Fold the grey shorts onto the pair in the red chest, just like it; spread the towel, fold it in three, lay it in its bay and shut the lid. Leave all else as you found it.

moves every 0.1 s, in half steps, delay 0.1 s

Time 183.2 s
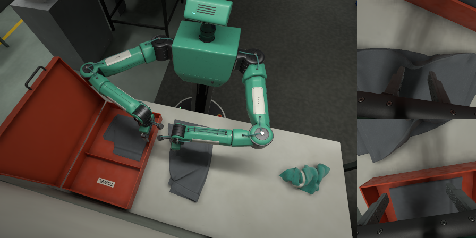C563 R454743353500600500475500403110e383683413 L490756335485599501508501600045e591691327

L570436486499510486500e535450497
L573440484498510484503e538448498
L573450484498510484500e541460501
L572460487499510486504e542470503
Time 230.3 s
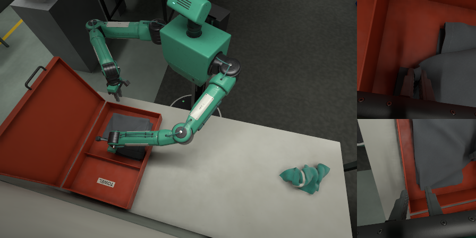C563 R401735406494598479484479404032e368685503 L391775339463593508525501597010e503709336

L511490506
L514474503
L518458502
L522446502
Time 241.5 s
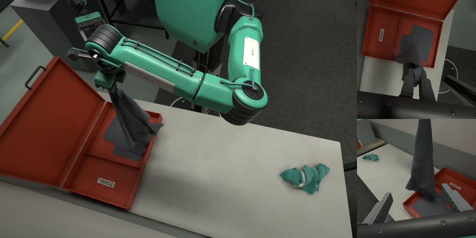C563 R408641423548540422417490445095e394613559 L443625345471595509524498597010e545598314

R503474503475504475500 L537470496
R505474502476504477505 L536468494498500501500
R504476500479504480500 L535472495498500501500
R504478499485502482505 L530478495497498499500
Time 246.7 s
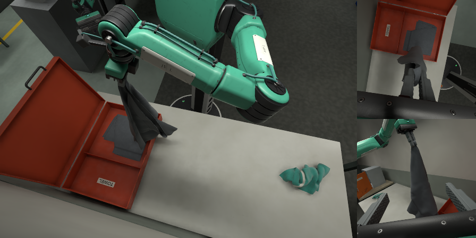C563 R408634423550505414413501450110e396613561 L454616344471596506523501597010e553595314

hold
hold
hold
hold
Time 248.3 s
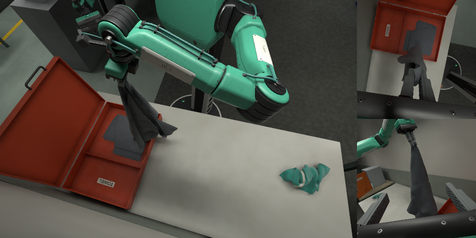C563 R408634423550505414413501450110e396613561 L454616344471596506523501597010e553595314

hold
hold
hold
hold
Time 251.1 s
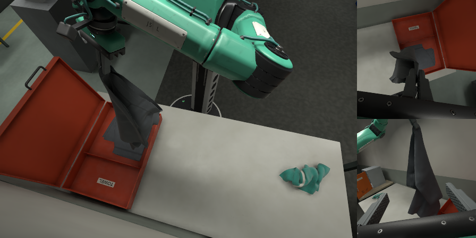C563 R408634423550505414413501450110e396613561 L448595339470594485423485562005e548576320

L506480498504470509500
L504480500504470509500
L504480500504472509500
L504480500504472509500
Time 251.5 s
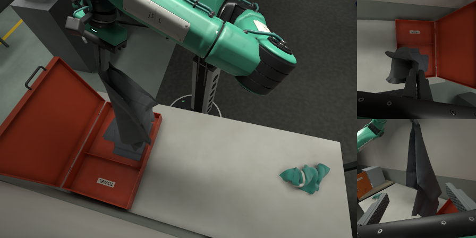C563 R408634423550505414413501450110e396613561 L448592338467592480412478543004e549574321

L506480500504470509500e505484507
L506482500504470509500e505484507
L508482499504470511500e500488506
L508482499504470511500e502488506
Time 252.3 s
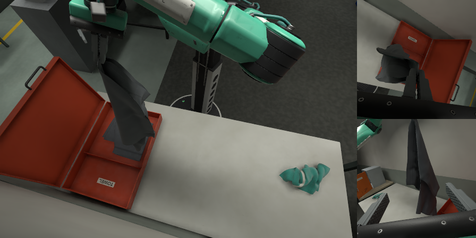C563 R408634423550505414413501450110e396613561 L449584338465589471407464500004e550568324

L511482500504472509500
L511482502504472511500
L511482502504470511500
L513484501504470509500
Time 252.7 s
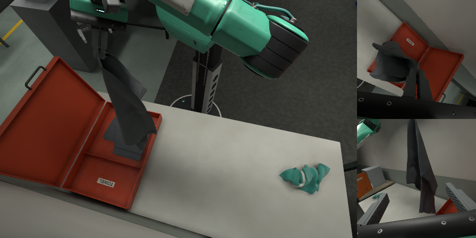C563 R408634423550505414413501450110e396613561 L451581338466588465413457475004e551565325

L511486502503474507500e502484510
L510488503503480507500
L510490503502486506500
L509492501501490504500
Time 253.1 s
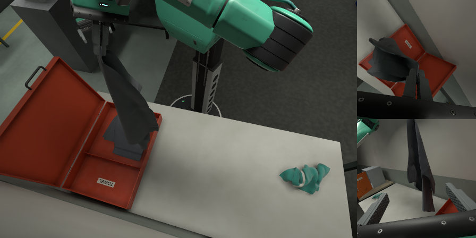C563 R408634423550505414413501450110e396613561 L452579338468587462420454462004e552562327

L506494500501494502500
hold
hold
hold
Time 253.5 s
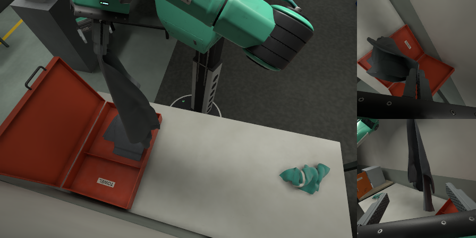C563 R408634423550505414413501450110e396613561 L452578338468587461422453459004e551562327

hold
L507496502
hold
hold
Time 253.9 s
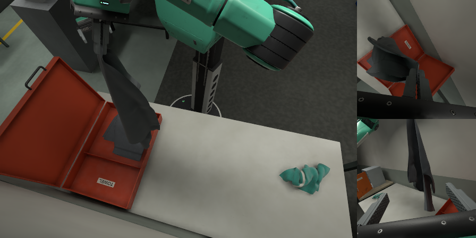C563 R408634423550505414413501450110e396613561 L452578338468587461422453459004e552562327

L505498502
hold
hold
hold
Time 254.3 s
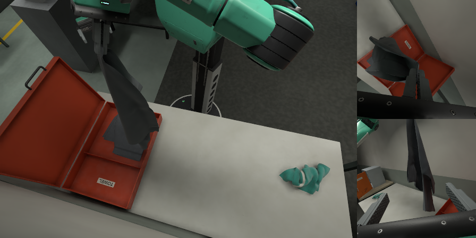C563 R408634423550505414413501450110e396613561 L452578338468587461422453459004e552562327

hold
hold
hold
hold
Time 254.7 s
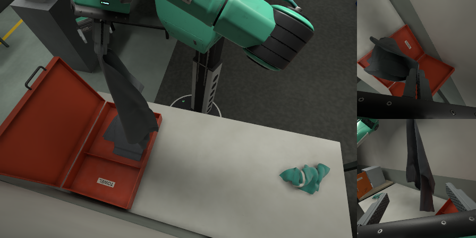C563 R408634423550505414413501450110e396613561 L452578338468587461422453459004e552562327

hold
hold
hold
hold
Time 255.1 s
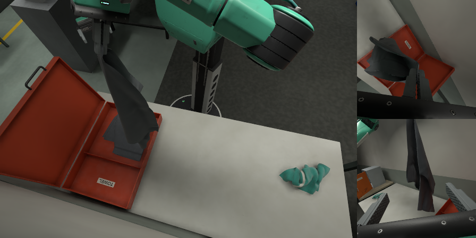C563 R408634423550505414413501450110e396613561 L452578338468587461422453459004e552562327

hold
hold
B499503503
B494511512
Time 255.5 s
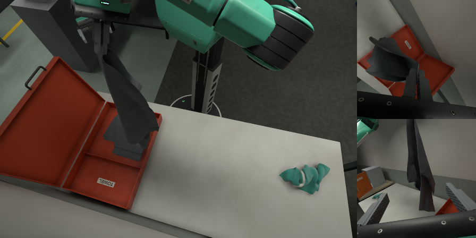C563 R408634423550505414414501450110e396613560 L453578338469587461422453459004e553562327

B487521526
B481532539
B475541549
B471547557
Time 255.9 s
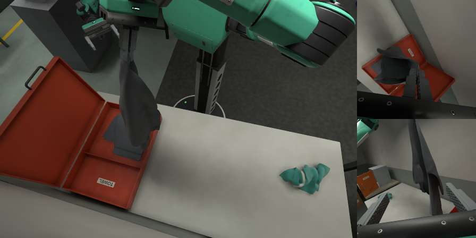C563 R429634408560505420420501440110e401613543 L482579329473587458427453450004e584562329

B468551562
B467552564
B468550563
B471546558
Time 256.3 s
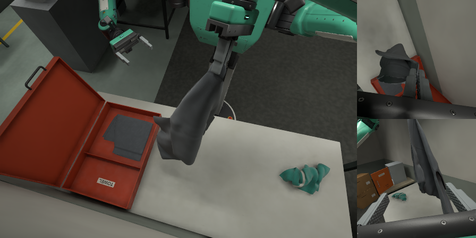C563 R464633390572505431431501428110e411613523 L531578320480587454437453439004e622562336

B475541551
B480534541
B486524529
B493512515
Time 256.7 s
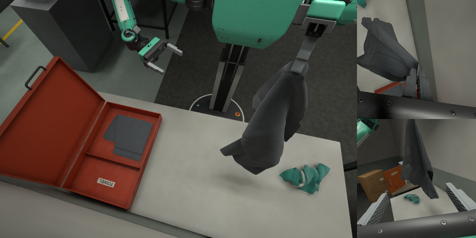C563 R498633379582505443443500418110e427613499 L574578321487587452447453430004e666562352

hold
hold
hold
hold
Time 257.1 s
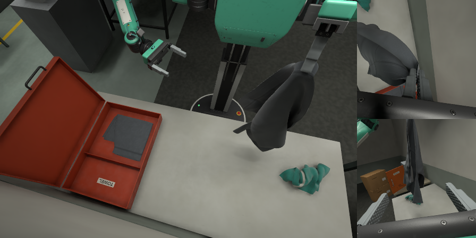C563 R496634378582505443443501418110e427613498 L572579321488587452447454429004e668562353

hold
hold
L508496503
hold
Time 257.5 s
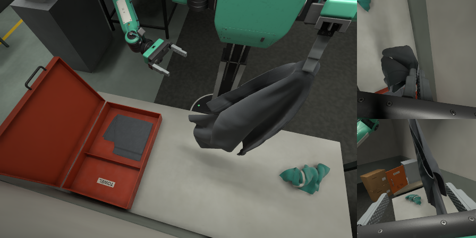C563 R498633379582505443443500418110e427613498 L575578321487587452447453429004e668562353

hold
hold
hold
hold
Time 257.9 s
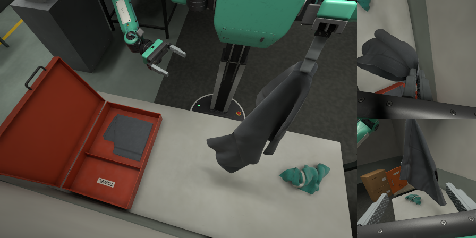C563 R497634378582505443443501418110e427613498 L573578321488587452447453429004e668562353

hold
hold
hold
hold
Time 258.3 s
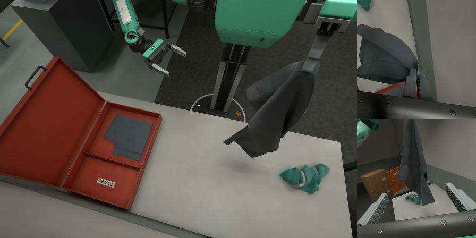C563 R497634379582505443443501418110e427613498 L574578321488587452447453429004e668562353

hold
hold
hold
hold
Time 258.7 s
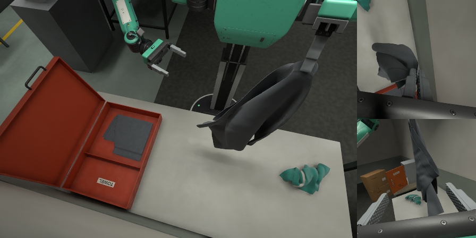C563 R497634379582505443443501418110e427613498 L573578321488587452447453429004e668562353

hold
hold
hold
hold
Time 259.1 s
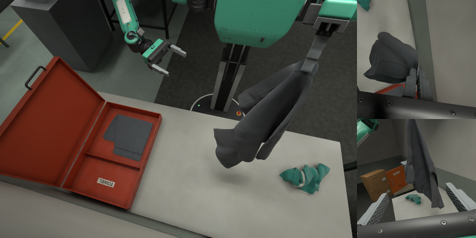C563 R497634379582505443443501418110e427613498 L574578321488587452447453429004e668562353

hold
hold
hold
hold
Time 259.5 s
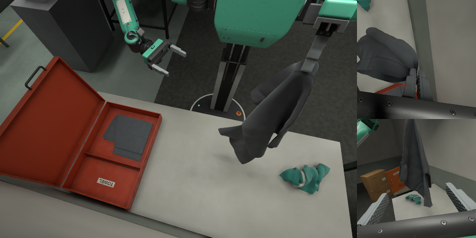C563 R497634379582505443443501418110e427613498 L574578321488587452447453429004e668562353

hold
hold
hold
hold
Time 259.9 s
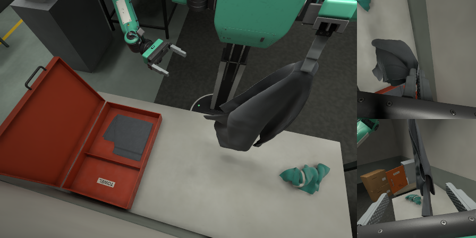C563 R497634379582505443443501418110e427613498 L573578321488587452447453429004e668562353

hold
hold
hold
hold
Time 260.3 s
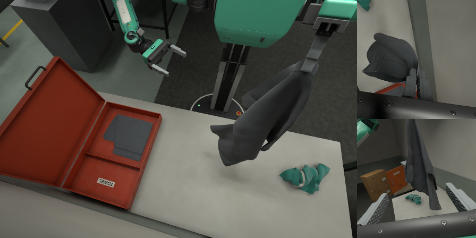C563 R497634379582505443443501418110e427613498 L574578321488587452447453429004e668562353

hold
hold
hold
hold
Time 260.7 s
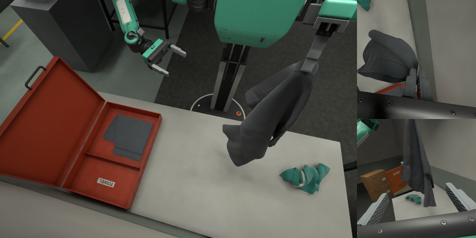C563 R497634379582505443443501418110e427613498 L574578321488587452447453429004e668562353

hold
hold
hold
hold
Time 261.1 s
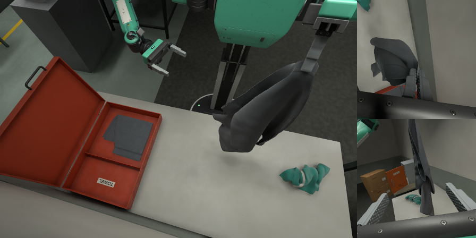C563 R497634379582505443443501418110e427613498 L574578321488587452447453429004e668562353

hold
hold
hold
hold
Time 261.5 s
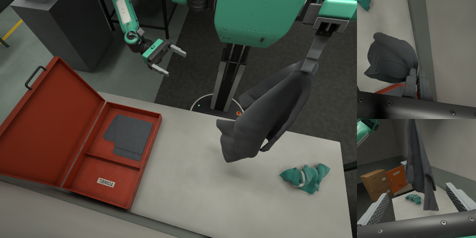C563 R497634379582505443443501418110e427613498 L574578321488587452447453429004e668562353

hold
hold
hold
hold
